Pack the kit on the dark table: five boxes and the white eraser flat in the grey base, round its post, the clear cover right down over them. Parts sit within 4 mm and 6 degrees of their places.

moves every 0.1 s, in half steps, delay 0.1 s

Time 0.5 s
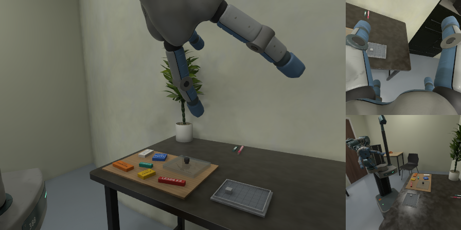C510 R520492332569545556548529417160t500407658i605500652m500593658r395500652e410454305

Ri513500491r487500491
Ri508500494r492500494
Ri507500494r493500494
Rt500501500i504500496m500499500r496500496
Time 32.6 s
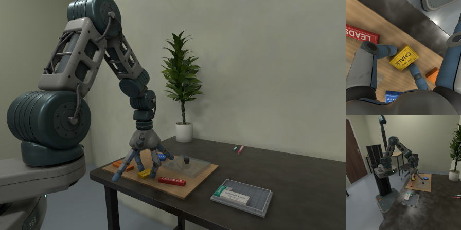C510 R472583429500600500431500573042t500470658i624500638m500531657r376500638e451464386

Rt500506500m500495500
Rt500505500m500495500
Rt500501499m500498499
Rt500504498i499500501m500494497r502500501
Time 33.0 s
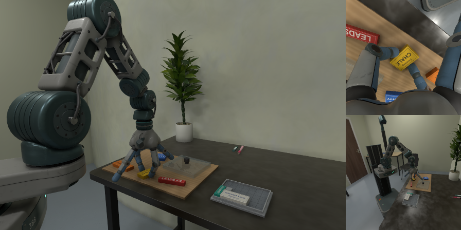C510 R472583429500600500431500573034t500474658i624500638m500527658r376500638e451464386

Rt500506496i495500504m500490495r506500505
R500494498t500506497i493500506r507500506
R502480498t500506498i493500506r507500505
R508462497502500498500i493500505m500491497r507500505
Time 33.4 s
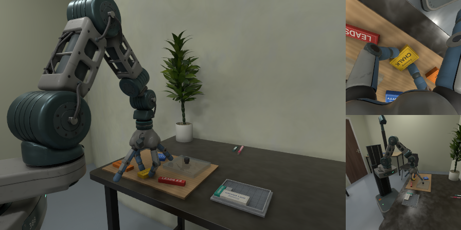C510 R472583428500600500431500573033t500475657i619500643m500527657r381500643e450463386

R519448495509498493500i493500505r507500505
R536440485519496482500i493500505r507500505
R554440477528496470500i493500505r507500505
R577444470529494468500i493500505r507500505
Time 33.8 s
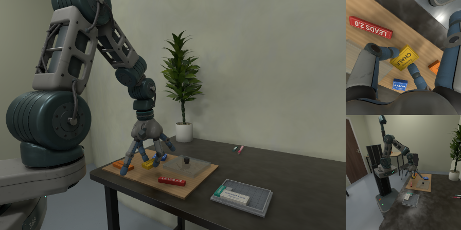C510 R478572427509599510430500572033t500475657i611500649m500527657r389500648e448459376

R598452467516492474500i493500504r507500504
R614464466504492482500i496500502r508500504
R620476464498492488500
R623488461493492491500i497500501r506500503
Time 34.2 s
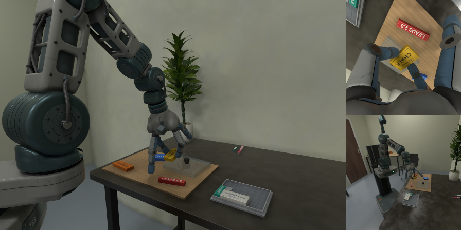C510 R499563420525595521426504568033t500475657i604500653m500527657r398500653e447456362

R623500461491492491500i496500502
R618512464493492491500
R612522465493492493500i495500502m500490496
R601532470489494505500
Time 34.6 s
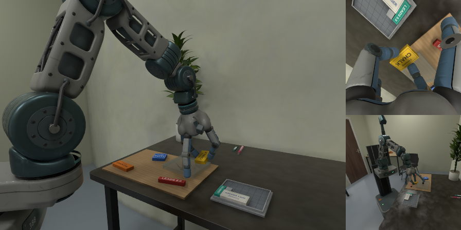C510 R524563412529594517423512562033t500475657i600500655m500527657r402500656e459460362

R586542478483494520500
R567548485480496529500
R546550490481496536500
R527542494486498530500
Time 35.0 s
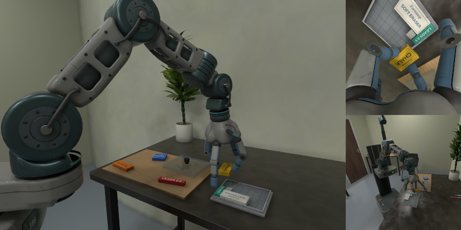C510 R540572407513599506419507558033t500475657i597500656m500527657r403500656e476471368

R515532496492500517500
R504520499497500506500
hold
hold
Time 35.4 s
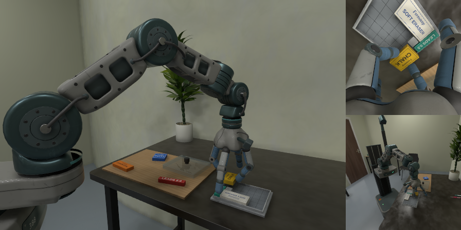C510 R542578406501600500418500557033t500475657i597500656m500527657r403500656e485482373

hold
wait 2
R502504500500500502500
R504506501
R502508500500500502500
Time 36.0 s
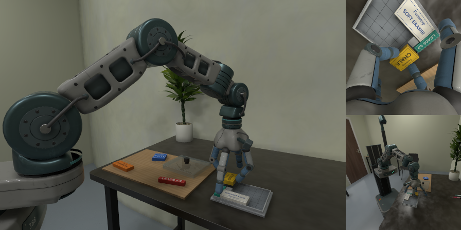C510 R542579406501600501418500557033t500475657i597500656m500527657r403500656e486483373

R500508500
R500508500
R500508500
R498506498
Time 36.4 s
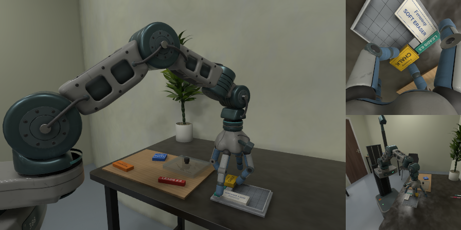C510 R543580406500600500418499557033t500475657i597500656m500527657r403500656e487484373

R498504498
R498506498
R498510500
R498510502
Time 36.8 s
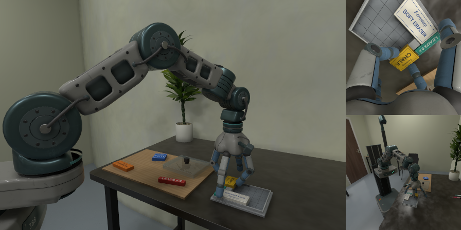C510 R542582406500600500418499557033t500475657i597500656m500527657r403500656e487484373

R497506504
hold
R500502502
hold
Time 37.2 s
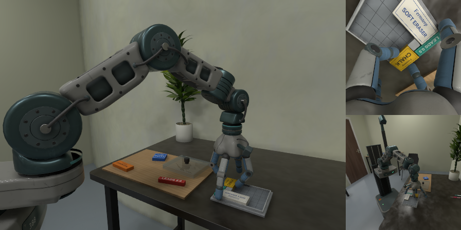C510 R542583406500600500418500557033t500475657i597500656m500527657r403500656e487485374

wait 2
Rt500503499m500495498
Rt500501500m500501500
Rt500498500m500502500
Rt500496500m500504500
Rt500495500m500504500
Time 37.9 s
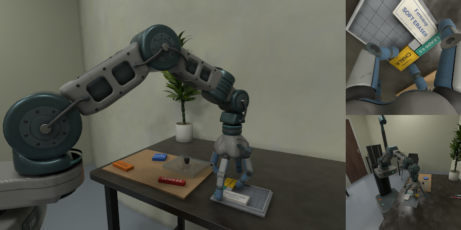C510 R542583406500600500418500557036t500473658i597500656m500528657r403500656e487485374

Rt500496500i502500499m500503500r498500499
Rt500497500i513500493r487500493
Ri515500492r482500489
R500494500i519500488r482500489
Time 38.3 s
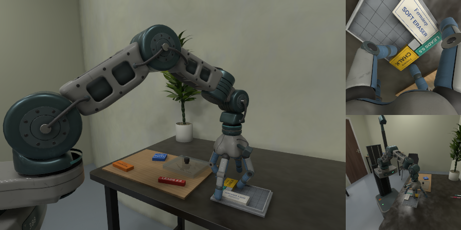C510 R542583407500600500418499557044t500468658i603500653m500531657r397500653e487485374

R498482500500502500500i516500489r485500489
R490466501503506496500r490500492
R480450501505514491500i508500494r494500494
R469446502511524481500r496500497
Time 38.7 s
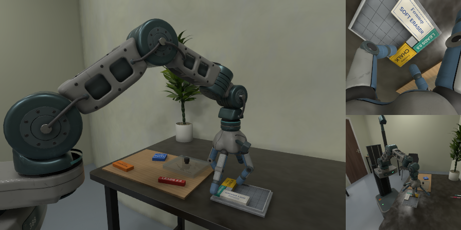C510 R541579407502600502420500560044t500468658i621500641m500532657r379500641e485482373

R461450505518530474500
R451460503522536473500
R441466504523542477500i501500499
R435472505522546487500
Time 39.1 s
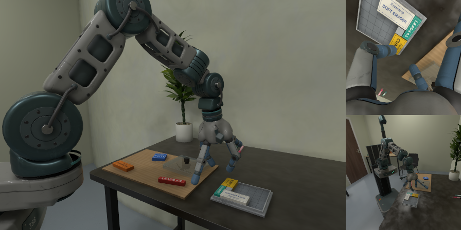C510 R533569408521597512436504577044t500468658i623500639m500532657r376500638e472467367

R432478507521548497500
R432486509520550505500
R432492509517552510500
R432496509516552512500
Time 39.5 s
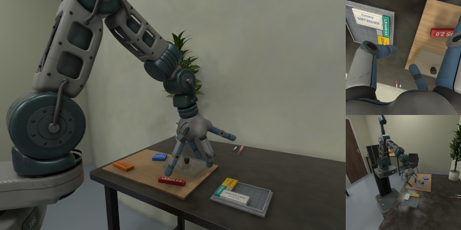C510 R519565410529594518467492594044t500468658i624500638m500532657r376500638e458459362

R432500509516550514500
R432506509514550516500
R432514509512550518500
R438522509505546521500
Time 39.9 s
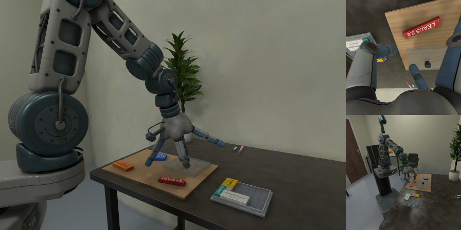C510 R504565411526595518505480598044t500468658i624500638m500532657r376500638e450456361

R450528509496540526500
R467532507490528529500
R483530504486516524500
R494520501490506517500
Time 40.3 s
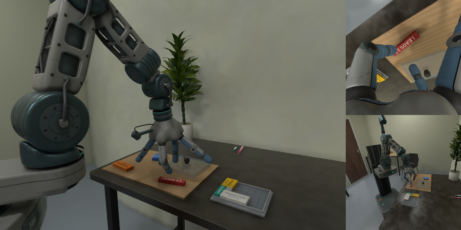C510 R495571413513599510533487594044t500468658i624500638m500532657r376500638e450457367

R500508500495502507500
hold
R498500500
hold
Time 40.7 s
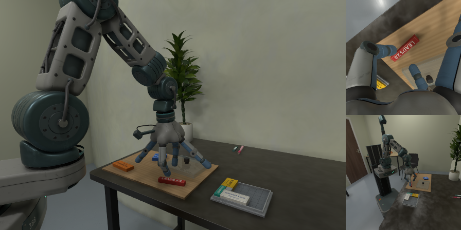C510 R494573413508600506535492593045t500468658i624500638m500532657r376500638e453458371

R500502500500500502500t500506500m500495500
R502514502495500507500
R503528505490500511500t500506500
R503538506492498511500t500505500m500495500
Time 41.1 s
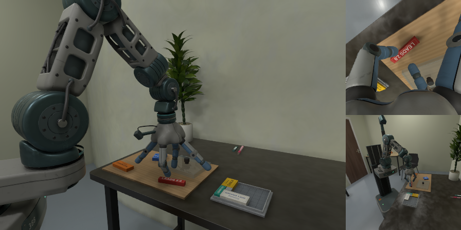C510 R494575413504600503536495593036t500473658i624500638m500528657r376500638e454459372

R502540502495500507500t500502499m500498499
R502534500t500505498i499500501m500493498r502500501
R500524500t500502499i500500499m500498499r500500499
R500512500t500504499i498500501m500494498r502500502
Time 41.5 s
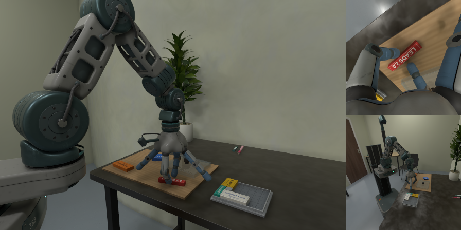C510 R495582414500600500536500593026t500478657i624500639m500523656r377500639e460464378

Rt500505499i494500505m500494498r506500505
Rt500498501i501500499m500503501r499500499
Rt500500501i501500500m500499500r499500499
Rt500496501i504500497m500504502r496500496
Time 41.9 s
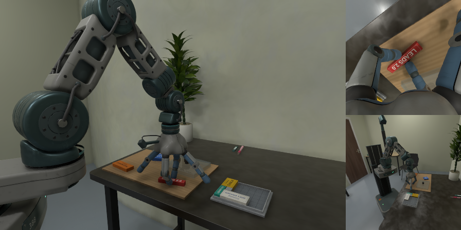C510 R495583414500600500536500593022t500480656i621500641m500520656r379500641e461464379

Rt500503501m500499502
Rt500504501m500499502
Rt500504500m500497501
Rt500506500m500495500
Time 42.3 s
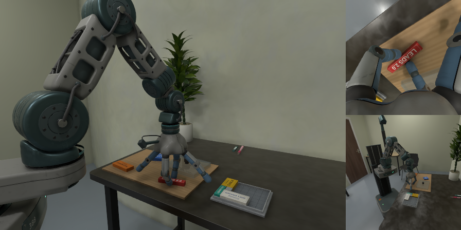C510 R495583413500600500536500593020t500482658i624500638m500521658r376500638e461464379

Rt500506500m500494500
Rm500494500
Rt500502498i499500501m500495497
Rt500505496i496500503m500490494r502500502
R500494500i493500506m500490494r505500505
